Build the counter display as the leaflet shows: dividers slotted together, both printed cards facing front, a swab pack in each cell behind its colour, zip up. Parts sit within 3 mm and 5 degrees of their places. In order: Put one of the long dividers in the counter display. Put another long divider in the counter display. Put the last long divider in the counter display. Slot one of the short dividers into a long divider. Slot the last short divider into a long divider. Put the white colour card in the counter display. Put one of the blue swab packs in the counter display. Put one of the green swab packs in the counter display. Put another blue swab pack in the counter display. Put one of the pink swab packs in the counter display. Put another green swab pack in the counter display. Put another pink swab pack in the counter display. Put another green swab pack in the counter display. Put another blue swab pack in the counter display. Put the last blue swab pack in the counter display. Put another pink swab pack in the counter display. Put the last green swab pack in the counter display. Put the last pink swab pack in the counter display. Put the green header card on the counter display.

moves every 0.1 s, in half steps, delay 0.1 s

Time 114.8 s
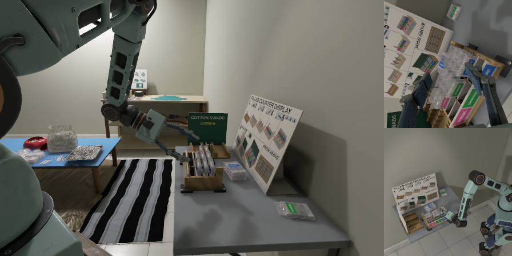C517 R499565411584554508458574447072e471455361

R520480516556542528500
R521482518553544527500
R525486517551546527500e536482467
R528488518551546527500e537486469
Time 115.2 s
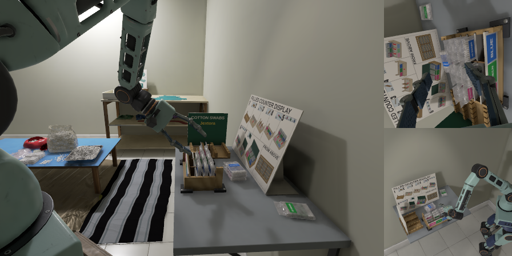C517 R503561414576565508436576493072e475450355

R530490517548548526500e534488471
R530492517546552527500
R531494518543554527500
R535496518543556527500
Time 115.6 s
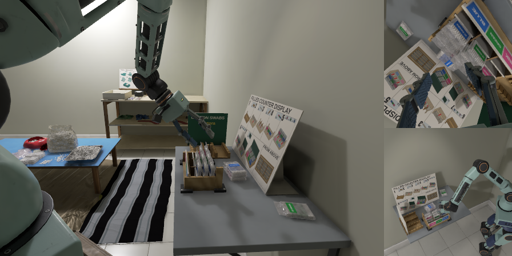C517 R509559418565576507430556545072e482448349

R535500518541556526500
R537504517536558527500
R537508517536560527500e537518488
R537510517533560526500e538522490
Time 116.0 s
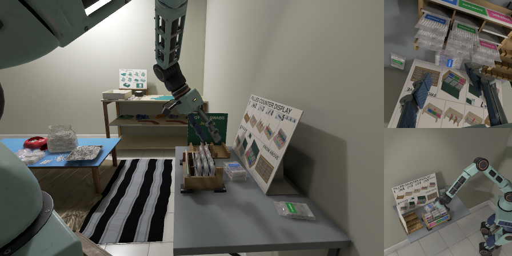C517 R517558422552585506453523585072e488449345

R540512514531562525500e533524493
R539514516528564525500e532528498
R540516514525564524500
R541520516522566524500
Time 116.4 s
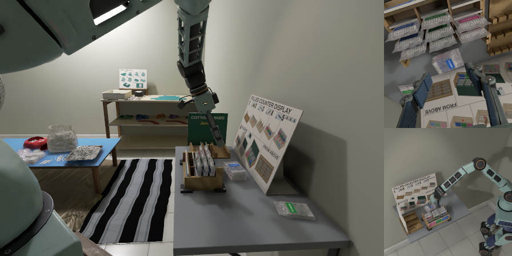C517 R527562425536593505505493600072e498456344

R540524514519566526500
R539528516518566524500
R534526512513560520500e523548509
R523522509508546516500e516542511
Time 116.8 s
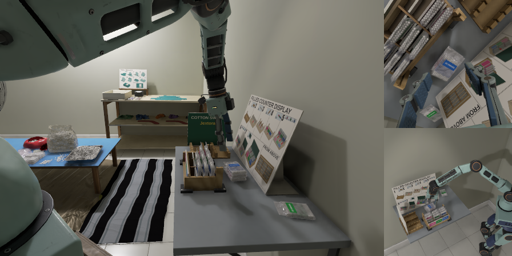C517 R535567428521598504555485582072e503467346

R519520507506538513500e512534507
R516518506506534510500e512530507
R516518506504534509500
R515520505502534511500
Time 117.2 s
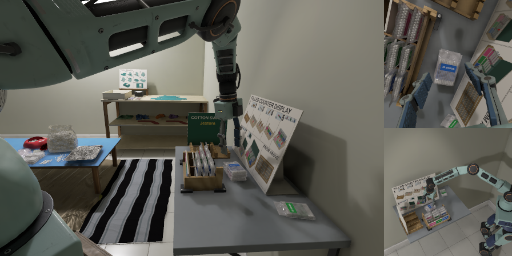C517 R539571430513599504576488564072e505473348

R512522504502534511500
R512522504502536511500
R510522505503536512500
R508526505501536513500
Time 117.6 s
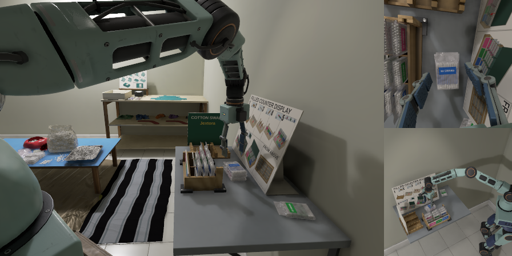C517 R542575431505600503591494540072e506481351

R504522502499530510500
hold
hold
hold
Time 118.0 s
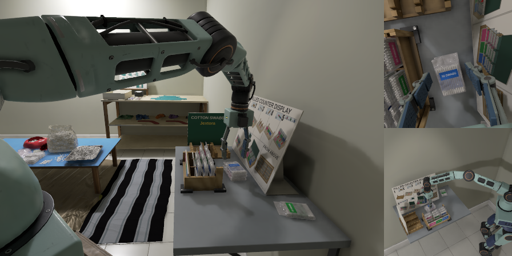C517 R543579432499600503598501521072e506487353

R502500499
R499512498
R496534498
R496546498
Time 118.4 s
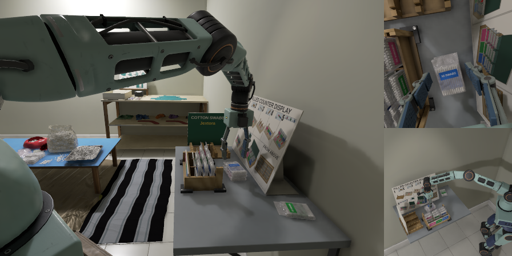C517 R543581431499600503598500521072e506489353

R498540501
R498524501
R500514500
R500506500502500499482
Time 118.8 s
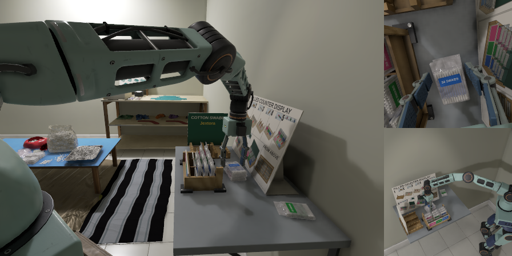C517 R542588431499600502598501521072e506492354

hold
hold
hold
hold
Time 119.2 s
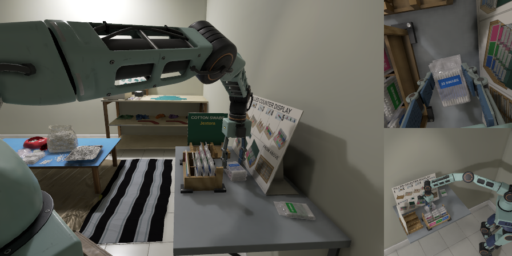C517 R542589431499600503598500521056e507491354

hold
R500488500499498498500
R500464500499494498500
R497446499499478491500e501458487
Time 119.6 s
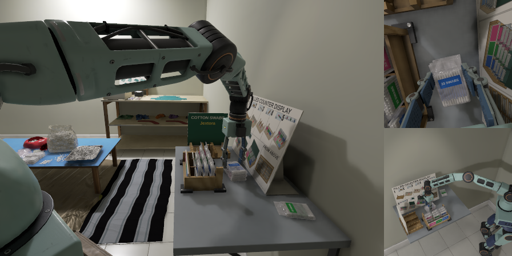C517 R542587431500600503597500523056e506489353

R490446499500452481500
R481452500498434475500
R476458499494430473500
R472460497489430472500
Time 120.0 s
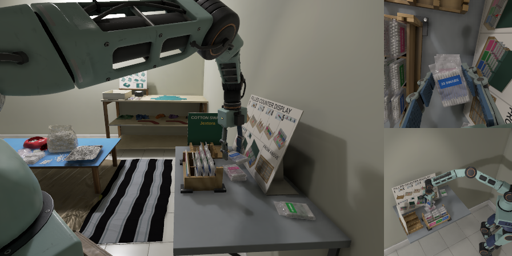C517 R540577431511599504585489552056e505478350

R469464496486432471500e474444493
R466468496484434472500e474450493
R465470494480434473500e467454497
R462470493476434470500e463458502
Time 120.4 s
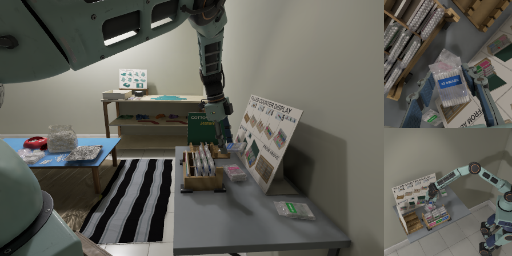C517 R534569430530595505543481589056e500464348

R462472493473436470500e463464505
R466474491470438472500
R466476491467440471500
R465478489463442469500
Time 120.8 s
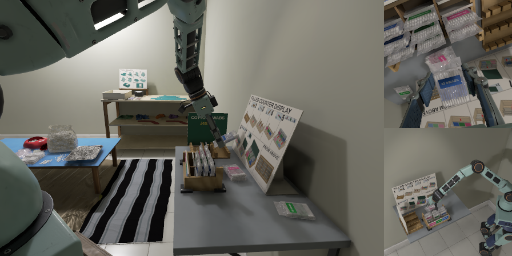C517 R525562429550587506485501599056e489454350

R464480488462444470500
R465482487459446469500e464488511
R467484486456446469500e466492514
R469486485454450470500e463494517
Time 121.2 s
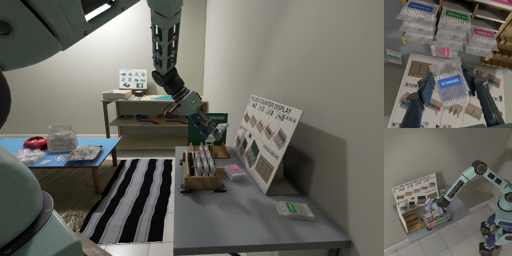C517 R517558426566575507449537578056e481451353

R469486485453452468500e463498519
R470488483449454469500
R471492481446458468500
R473494480445460466500
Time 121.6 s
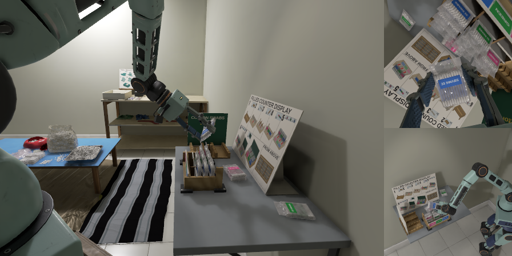C517 R511555423577563508439568541056e475450356

R473494480443462467500
R477496479442466469500
R479500478439468468500e468526528
R479504478438472466500e467532531
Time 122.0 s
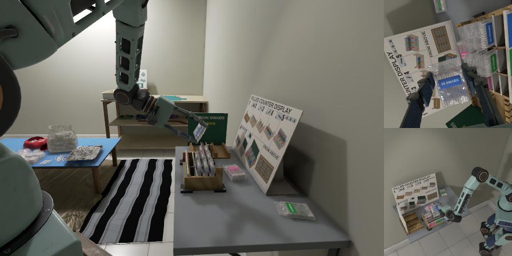C517 R505553418589545508457588482056e465454363

R480506477438476466500e465534530
R484506479443480470500e468532528
R490506485455486479500
R494506487465490482500
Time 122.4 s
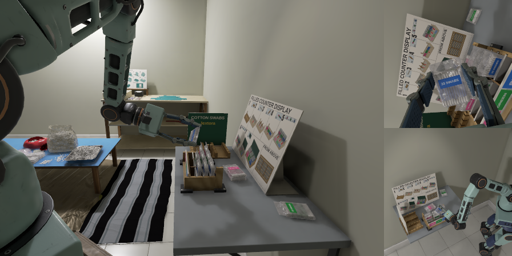C517 R501554414595530508480578441056e459459368

R494508487468492483500
R492508488468494483500
R494510490468494483500
R495510489468494483500
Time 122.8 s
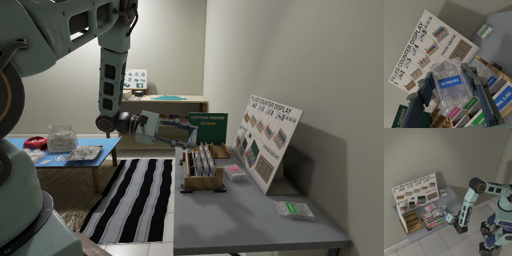C517 R499556411598519508495559419056e454466372

R495512489467496486500
R496514491467496486500
R497516492466498484500
R498520489466498484500e466536514
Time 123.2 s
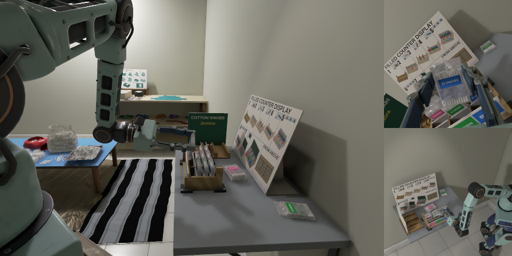C517 R498559409599510508504536407056e450472376

R496520491466498484500e463532512
R497520492466498484500e461540513
R498528494466500484500e455544512
R498524497472500487500e466542510
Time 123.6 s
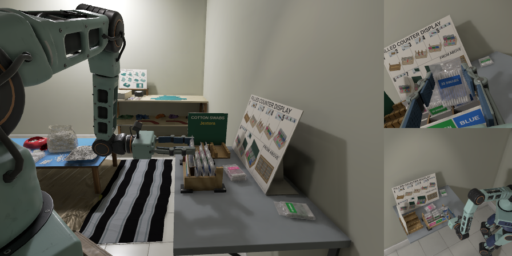C517 R498563407600501508508512401056e443479378

hold
R502502499497500499500
hold
hold
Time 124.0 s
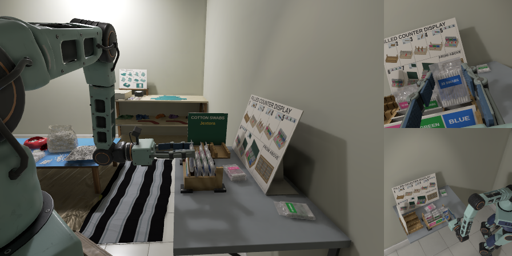C517 R498566407600496508508499400056e439484379

R504514500
R509532499501500502500
R507546500
R503552501
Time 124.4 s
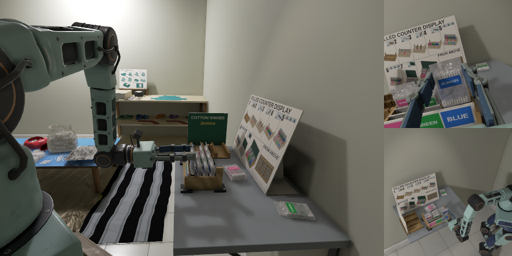C517 R499570407600497508508499400056e439489380

R498550501
R498540501
R500524500
hold
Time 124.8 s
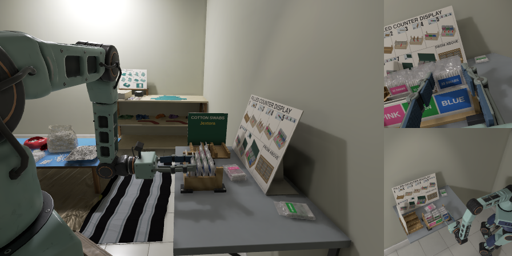C517 R499580407600497507507499400056e439498381

hold
hold
R500500500500500500506
hold
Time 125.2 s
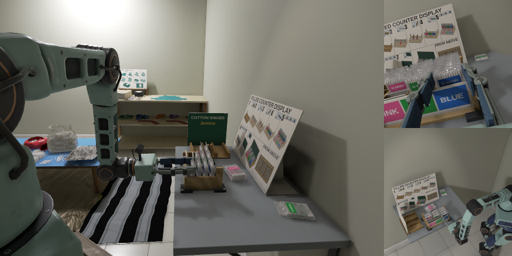C517 R499581407600497508508499400057e439497381

hold
hold
R489492498
R469476496
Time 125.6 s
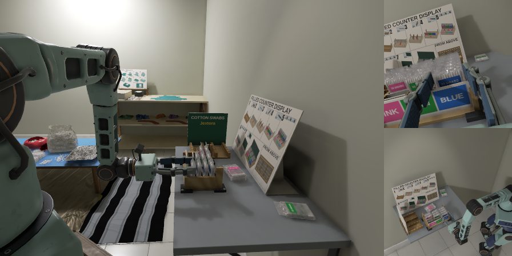C517 R499581407600497508508499400062e439497381

R461460499513500506500
R468452502538500518500e505430490
R483452504558502527500
R498456508564506530500
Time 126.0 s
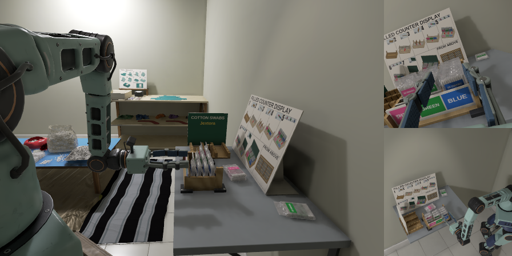C517 R491572407600504508507519402062e438482379

R506458513568510532510
R511462514569512534500
R517466515568514532500e543426467
R520470516566518532500
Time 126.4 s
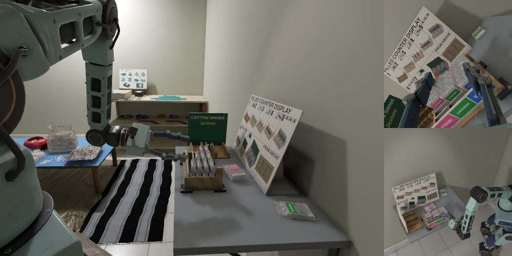C517 R493564409597521508493562422070e443468374

R525472517567522533500
R527474516567526533500
R528478518564528533500
R529482519561530532500
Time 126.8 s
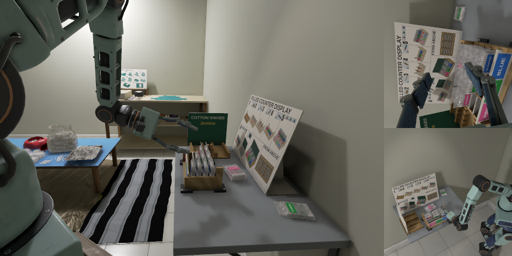C517 R499557413591541508462588472072e454452364

R534486519559534533500
R535488518559536533500e547468465
R537492517557540533500
R538496518555544534500
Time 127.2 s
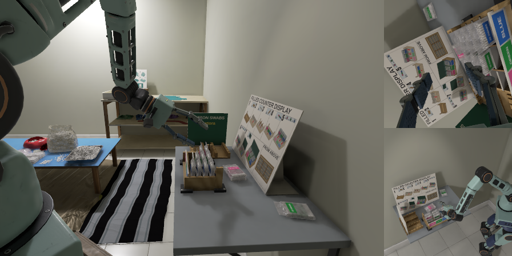C517 R506554416581558508442578525072e463445356

R538500518552544533500
R540500517549546532500
R540504517547550532500
R541508519547554532500
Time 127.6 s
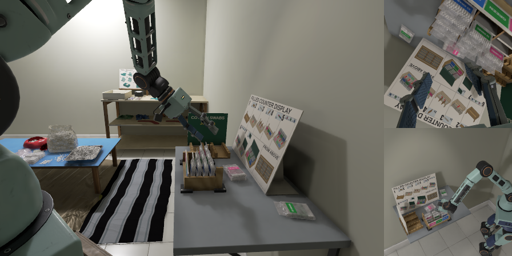C517 R515554420568573507446544572072e471443351

R540514517542554532500
R540516514539556532500
R541520516537560531500e548524493
R541522516534560530500e550530496
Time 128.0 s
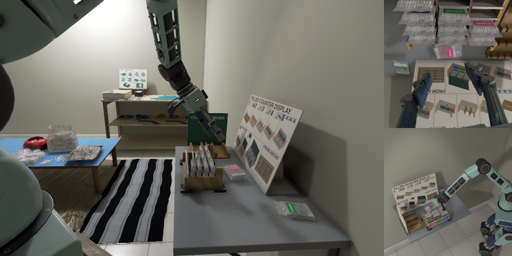C517 R523557423555584506473510596072e478445349

R539526516531562530500e548534500
R538530514528564529500e547540503
R534530512522556526500
R525524510515544519500
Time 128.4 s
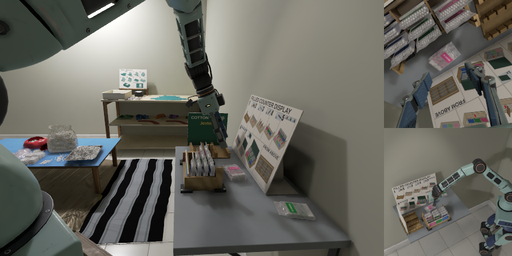C517 R532564427535593505529485595072e491455349

R519518507511536514500
R516518506510532515500
R518520505510534515500
R516524506507534515500
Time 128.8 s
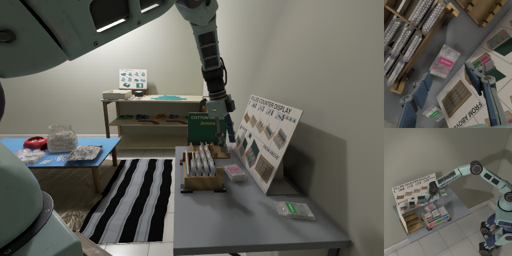C517 R536567428526596504553482583072e494460350

R514524507506534513500
R514522507506534513500
R513522506505534516500
R512526504504536514500
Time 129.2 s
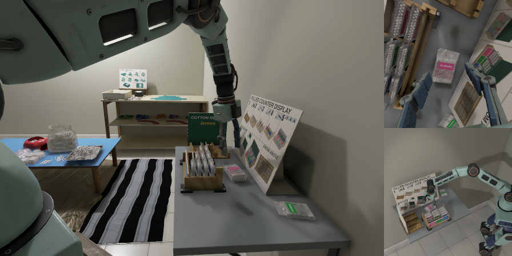C517 R540572430517599503575485564072e498468352

R509526503503536512500
R508526505503536515500
R509526503503536515500
R507530503501536513500
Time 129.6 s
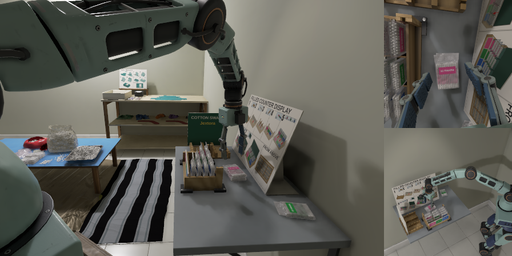C517 R542579431505600503593495537072e502480355

R501524502499528510500
R500512500500514504500
hold
hold
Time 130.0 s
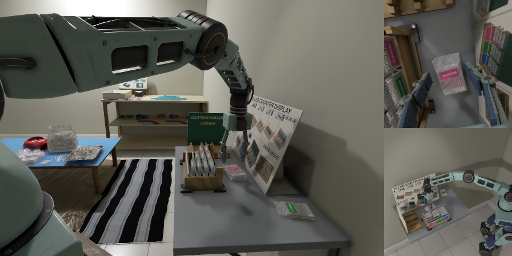C517 R543583431499600503598500521072e502485356

hold
R498522501500496500500e508518502
R496542500500492500500
R497546499
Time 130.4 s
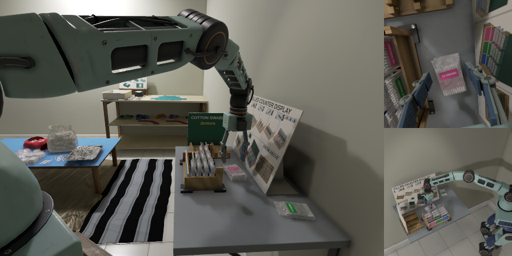C517 R542586431499600503597500523072e503488356

R500532500500498500500
R500518500
R500508500500500500482
R500504500
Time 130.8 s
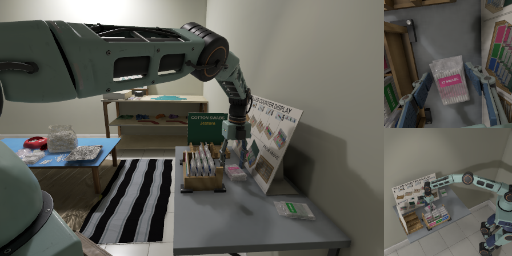C517 R542592431499600503597500525072e503491357

hold
hold
R499496498
R499474498500496500500
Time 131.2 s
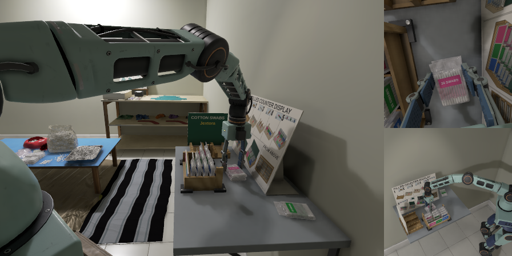C517 R542592431499600503597500525056e503491357

R499446498500488496500
R494416494500466486500
R489398486499442477500
R481394479496430472500e477382460
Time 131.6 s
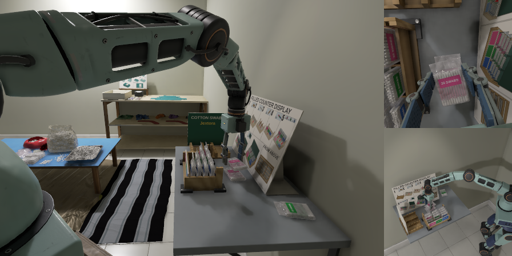C517 R542582430504600503593495537056e502480355

R476404477492428472500
R471410478486428471500
R469416475483430470500
R466422477481430470500
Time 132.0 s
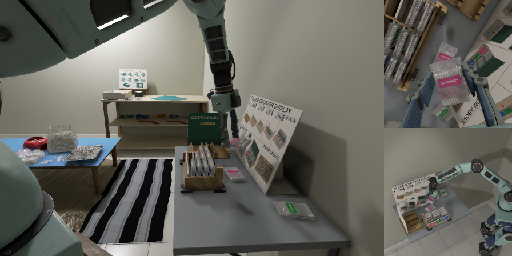C517 R536557425526596505551482584056e492451344

R465428479477432472500e457440470
R466434484472436471500e460452476
R467438486471436469500
R465446489468438468500
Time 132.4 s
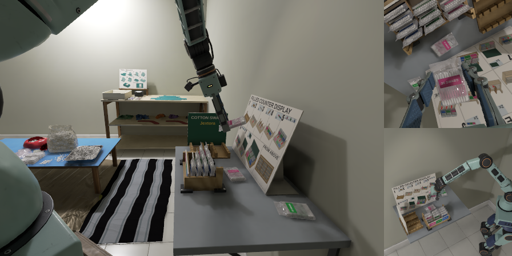C517 R529543421542590506505491599056e484441339

R466450491463440469500
R466456496461442468500
R467460497458442468500
R467466500455446467500
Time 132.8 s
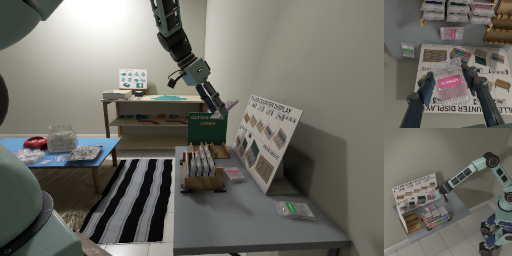C517 R521532419559580507459522589056e474434337

R467470504452448467500
R468478509451450468500e481506519
R472482511448454467500
R473490513445456466500
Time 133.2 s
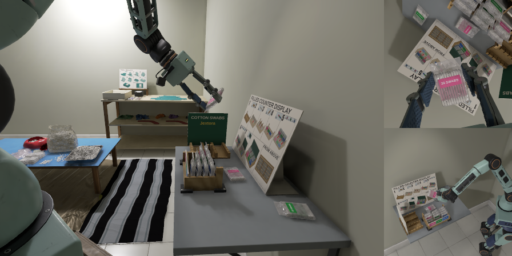C517 R513525421575565508439565545056e467433341

R473496517443458467500
R474502519442462466500
R476508522440464465500
R477516527438468466500
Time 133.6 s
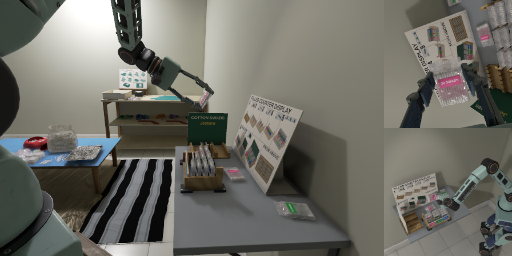C517 R508524425587549508452587491056e462439351

R480522527438470466500
R482530531436474467500e479560559
R485536531436478467500e479568559
R488538526447484473500
